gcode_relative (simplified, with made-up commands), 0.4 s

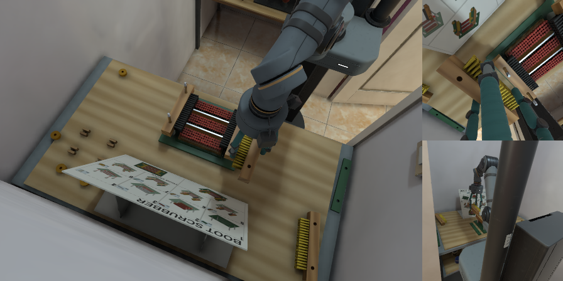R 573 -103 183, 1 0 -100, -1 -100 0, 80. Base. Camera 886 -119 838, -40 -11 -91, -37 93 5

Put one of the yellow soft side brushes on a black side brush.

G91 G1 X-63.6 Y-60.5 Z10.8 A0.0 B0.0 C0.0 S69.7
